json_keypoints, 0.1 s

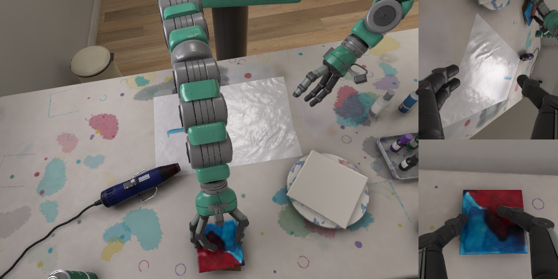R 1018 7 781, 65 9 -76, 23 -97 8, 64, tips 0 -41 145, 12 21 144, -12 59 146. L 637 229 845, 43 -63 -64, 36 -53 76, 89, tips 0 54 145, 12 -52 147, -12 -53 147. Camera 1101 48 1439, -48 -12 -87, -6 99 -10
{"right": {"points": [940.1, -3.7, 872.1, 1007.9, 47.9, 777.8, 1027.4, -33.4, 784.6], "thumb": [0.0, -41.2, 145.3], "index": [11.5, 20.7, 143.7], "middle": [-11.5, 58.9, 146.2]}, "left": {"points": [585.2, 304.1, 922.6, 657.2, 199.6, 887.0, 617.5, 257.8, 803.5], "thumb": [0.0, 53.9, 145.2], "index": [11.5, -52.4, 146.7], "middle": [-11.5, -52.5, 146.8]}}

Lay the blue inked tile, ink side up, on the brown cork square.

{"right": {"points": [939.5, -3.7, 860.5, 1009.4, 40.9, 767.1, 1025.4, -26.3, 772.7], "thumb": [0.0, -15.2, 139.3], "index": [11.5, 20.3, 143.8], "middle": [-11.5, 21.9, 143.3]}, "left": {"points": [585.4, 303.7, 922.6, 657.3, 199.0, 887.0, 617.6, 257.3, 803.4], "thumb": [0.0, 54.8, 145.2], "index": [11.5, -52.8, 146.7], "middle": [-11.5, -52.7, 146.4]}}
